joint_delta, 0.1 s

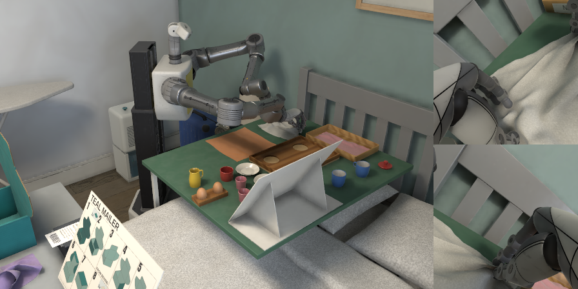R joints 77 66 -78 107 -152 26 -111, 701 -128 46, 45 28 -85, 72 45 53, 0, tips 17 41 136, 25 53 135, 6 52 136, -11 51 132. L joints 102 32 -101 119 66 -88 140, 586 -4 16, 0 -1 -100, -87 -49 1, 45, tips 15 -28 132, 25 -80 135, 7 -99 135, -11 -86 131. Torso joints 553. Base. Camera 449 -2114 978, -8 88 -47, 100 8 -1

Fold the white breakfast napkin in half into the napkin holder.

Rt503525490i496487495m500493496r500500500 L498499503498506503498455t503469489i499520495m500521498r500504500 B500500500
